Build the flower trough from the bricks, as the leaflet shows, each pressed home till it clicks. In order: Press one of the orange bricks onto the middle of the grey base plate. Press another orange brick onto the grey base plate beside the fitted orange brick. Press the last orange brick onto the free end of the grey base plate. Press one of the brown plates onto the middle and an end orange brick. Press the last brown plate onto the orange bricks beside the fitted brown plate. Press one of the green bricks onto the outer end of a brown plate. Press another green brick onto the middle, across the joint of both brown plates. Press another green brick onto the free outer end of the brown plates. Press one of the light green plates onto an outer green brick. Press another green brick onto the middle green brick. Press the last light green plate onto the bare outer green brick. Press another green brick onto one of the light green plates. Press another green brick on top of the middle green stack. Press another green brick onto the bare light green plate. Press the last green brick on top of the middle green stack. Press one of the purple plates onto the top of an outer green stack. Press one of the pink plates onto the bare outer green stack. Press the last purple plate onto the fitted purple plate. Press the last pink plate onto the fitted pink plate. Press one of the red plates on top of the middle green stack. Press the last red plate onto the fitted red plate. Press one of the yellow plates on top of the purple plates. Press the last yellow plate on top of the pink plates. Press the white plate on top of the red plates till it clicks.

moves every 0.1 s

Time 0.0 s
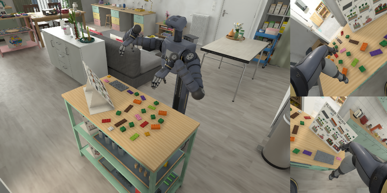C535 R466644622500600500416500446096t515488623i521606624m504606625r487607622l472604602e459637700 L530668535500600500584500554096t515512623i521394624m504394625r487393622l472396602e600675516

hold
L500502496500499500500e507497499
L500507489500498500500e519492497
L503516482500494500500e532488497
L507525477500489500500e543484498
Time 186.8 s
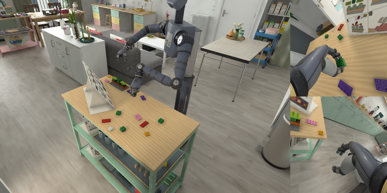C535 R443693697500600500402500481048t515515624i524578625m506578625r490540566l479539560e512628767 L482703556500600500541500591026t515474624i524433625m506433625r490458556l478459551e564670542

L474494546500513500500
L475493546500512500500e470503520
L475493547501512501500e470501521
L475494547501511501500e471500524
L476494547500510500500e471499527
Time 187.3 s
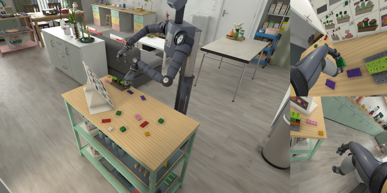C535 R443693696500600500402500481048t515515624i524578625m506578625r490540566l479539560e512628767 L467700581500600500559500580026t515474624i524433625m506433625r490458556l478459551e548671554

L477494548500509500500e472498529
L478494548500508500500e473497530
L480496544501507501500
L483498538501505501500
L490504524
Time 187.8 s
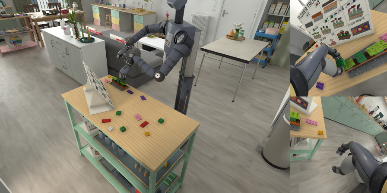C535 R443693697500600500402500481048t515515624i524578625m506578625r490540566l479539560e512628767 L456698604500600500569500572026t515474624i524433625m506433625r490458556l478459551e534670569

L496510509
L500510501
hold
hold
hold
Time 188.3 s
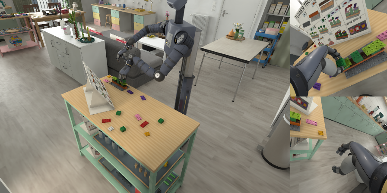C535 R443693696500600500402500481048t515515624i524578625m506578625r490540566l479539560e512628767 L456701605500600500569500572026t515474624i524433625m506433625r490458556l478459551e534670572

L500502500499500501500
L500503500498500501500
L501503499
L501502499499500500500
L501502500
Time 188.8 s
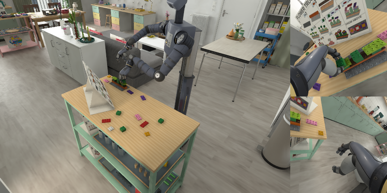C535 R443693697500600500402500481048t515515624i524578625m506578625r490540566l479539560e512628767 L456702604499600498569502572026t515474624i524433625m506433625r490458556l478459551e534671572

hold
L500501501
L499501501
L500501500
hold
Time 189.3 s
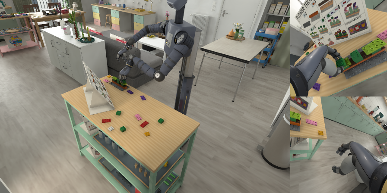C535 R443693697500600500402500481048t515515624i524578625m506578625r490540566l479539560e512628767 L456702605499600498569502572026t515474624i524433625m506433625r490458556l478459551e534671572

hold
L501505500t503472490i498515495m500514494r500499500
L501508500t504462484i497521493m500519492
L502512500t505461483m499519492
L502516501m499519492
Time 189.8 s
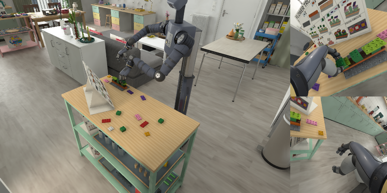C535 R444693697500600500402500481048t515515624i524578625m506578625r490540566l479539560e512628767 L456704605498600498569503572025t515473624i523433625m506433625r490458556l478459551e535671572

L502517501i498522492
L503520501t505461482i498521492
L502520501
hold
hold
L502514500
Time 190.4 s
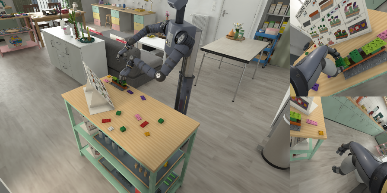C535 R444693697500600500402500481048t515515624i524578625m506578625r490540566l479539560e512628767 L456704605497600498569504573025t515473623i524433625m507433624r490457556l478459551e535671572

L501509500
L500505500e499499497
L500501500
L500501500
hold
hold
